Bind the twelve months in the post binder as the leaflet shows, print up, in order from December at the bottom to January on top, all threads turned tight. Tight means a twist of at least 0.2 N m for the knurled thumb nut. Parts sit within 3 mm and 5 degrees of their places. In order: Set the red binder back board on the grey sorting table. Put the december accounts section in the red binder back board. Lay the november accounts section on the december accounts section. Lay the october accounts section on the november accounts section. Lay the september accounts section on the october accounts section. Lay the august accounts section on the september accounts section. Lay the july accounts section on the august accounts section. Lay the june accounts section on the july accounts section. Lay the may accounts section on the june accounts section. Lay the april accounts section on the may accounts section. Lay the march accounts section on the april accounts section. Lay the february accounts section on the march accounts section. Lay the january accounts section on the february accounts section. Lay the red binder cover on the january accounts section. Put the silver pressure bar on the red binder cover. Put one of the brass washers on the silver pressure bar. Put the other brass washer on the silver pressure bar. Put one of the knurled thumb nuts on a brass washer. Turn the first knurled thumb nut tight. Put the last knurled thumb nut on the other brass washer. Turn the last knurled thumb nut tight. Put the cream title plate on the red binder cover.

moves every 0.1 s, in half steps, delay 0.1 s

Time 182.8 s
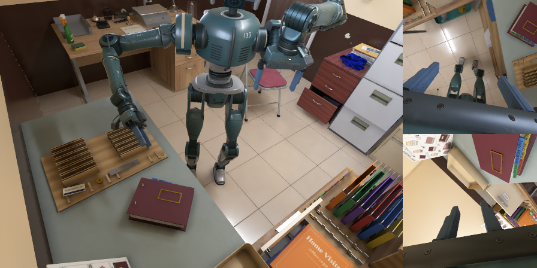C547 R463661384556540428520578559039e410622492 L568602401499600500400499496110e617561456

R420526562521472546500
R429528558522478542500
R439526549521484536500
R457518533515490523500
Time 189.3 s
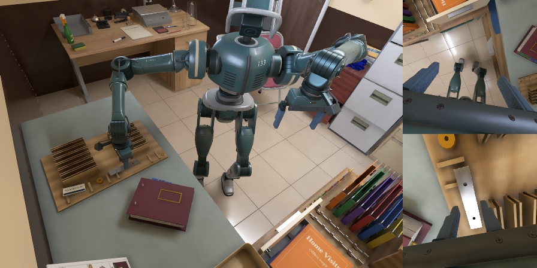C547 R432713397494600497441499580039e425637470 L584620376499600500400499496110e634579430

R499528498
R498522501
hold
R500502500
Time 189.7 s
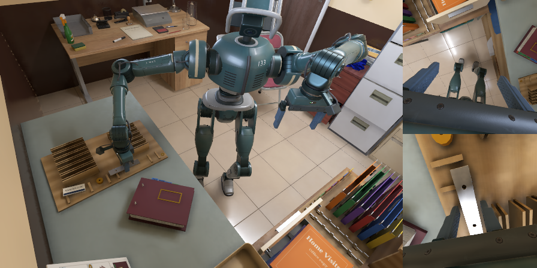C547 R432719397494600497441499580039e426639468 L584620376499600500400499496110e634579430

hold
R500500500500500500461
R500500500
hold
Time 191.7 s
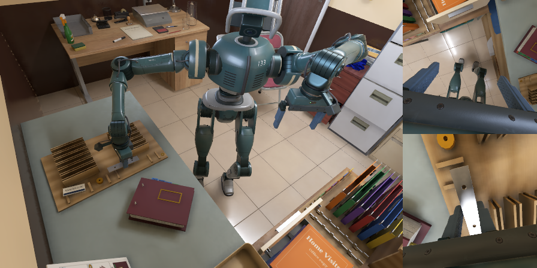C547 R432711397494600497441499580027e425637470 L584620376499600500400499496110e634579430

R541456455497472490500
R563474430495464491500e516534446
R579486411495460491500
R583490404496460495500
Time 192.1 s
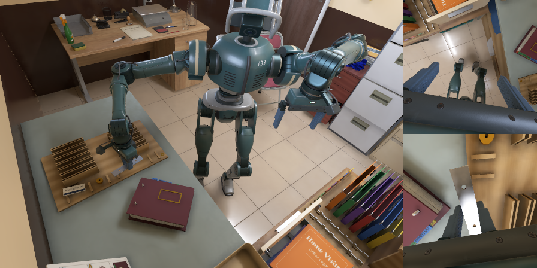C547 R442703385501600494425505566027e427640464 L584620376499600500400499496110e634579430

R581488406499460498500
R579484411500460500500
R572484417502462501500
R560488433503466503500
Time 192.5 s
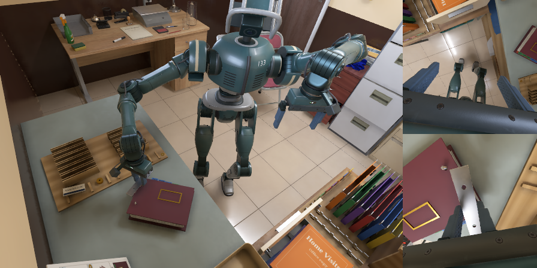C547 R458700366505600495409506541027e437649444 L584620376499600500400499496110e634579430

R547490447504468505500
R528498467505472505500
R515502481505480505500
R506504492503490503500
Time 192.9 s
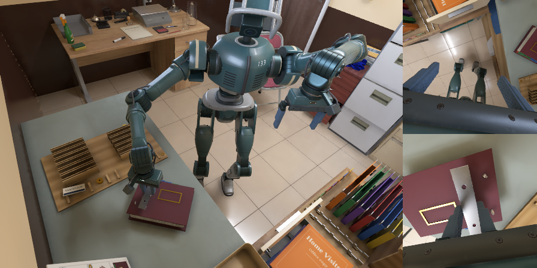C547 R467699356502600499402502520027e448649430 L584620376499600500400499496110e634579430

R502500499500496500500
hold
hold
R482504503
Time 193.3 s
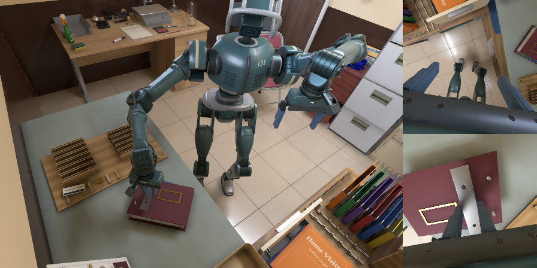C547 R467699355501600500401501517027e450649428 L584620376499600500400499496110e634579430

R464508506
R460508507
R469506507499502502500
R476504505
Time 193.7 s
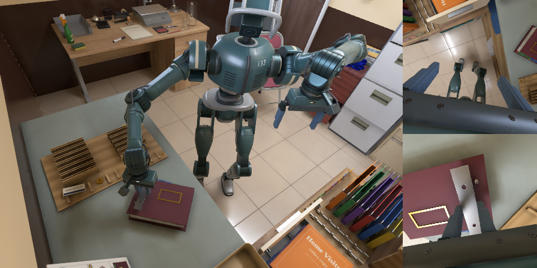C547 R461700356502600500402502517027e448649430 L584620376499600500400499496110e634579430

R479504506
R483504505
R486502502
R492500500
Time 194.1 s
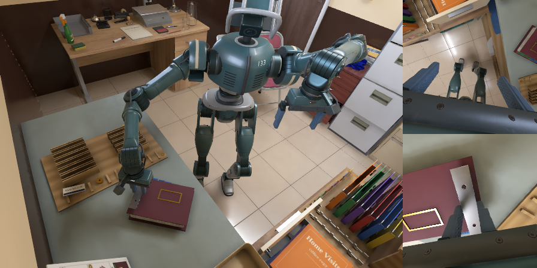C547 R457702357501600499402501518027e446649432 L584620376499600500400499496110e634579430

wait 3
R502500499
R502500499499500498500
R502502499
R500506500
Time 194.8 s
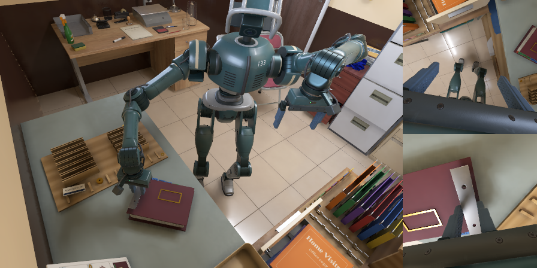C547 R456702357501600499402501518027e446649432 L584620376499600500400499496110e634579430

R500510500
R500510500
R501510502
R501510502
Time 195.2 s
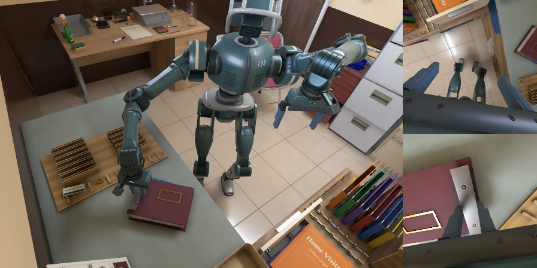C547 R456704357501600499402502518027e446650432 L584620376499600500400499496110e634579430

R500510500
R500510500
R502510499
R500510500
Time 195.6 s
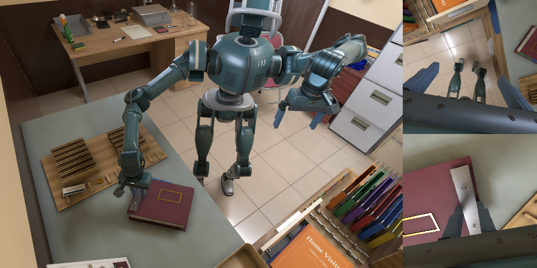C547 R456706357501600499402502518027e446651432 L584620376499600500400499496110e634579430

R501506502
R500500500
hold
hold
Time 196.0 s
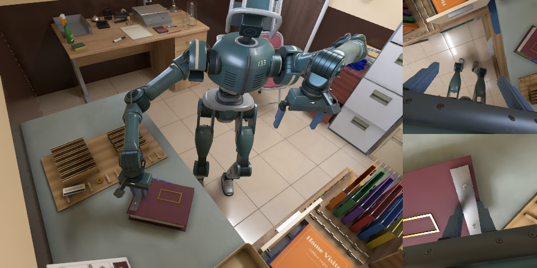C547 R457707357501600499402501518027e446651432 L584620376499600500400499496110e634579430

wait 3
R498504494
R497504490
R502502491
R503502495
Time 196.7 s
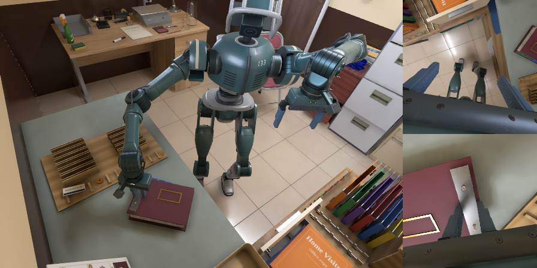C547 R457707357501600500402501518027e447651432 L584619376499600500400499496110e634579430

R499502496
R495502497
hold
R499502496
